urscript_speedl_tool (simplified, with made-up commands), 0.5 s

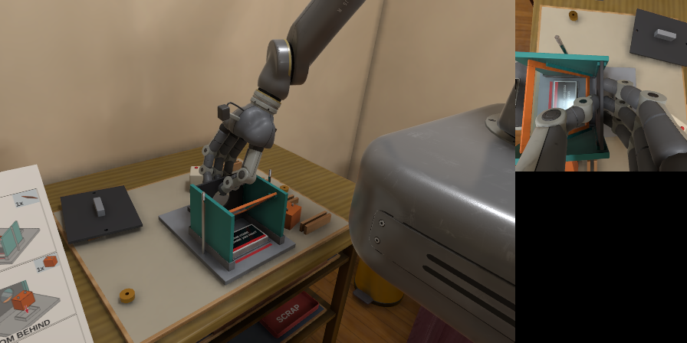R -48 371 668, -42 88 -23, -62 -9 78, 0, tips 0 -13 175, 30 9 178, 0 9 177, -30 9 178. Base. Camera 504, 3 45 89, 100 -7 0

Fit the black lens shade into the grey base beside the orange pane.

speedl(in_tool([0.000, 0.000, 0.001, 0.00, 0.00, 0.00]), a=5)
rq_move(245)
set_thumb([0.000, -0.061, 0.029])
set_index([0.000, 0.042, 0.016])
set_middle([0.000, 0.033, 0.014])
set_ring([0.000, 0.042, 0.017])
set_base([0.000, 0.000, 0.000])
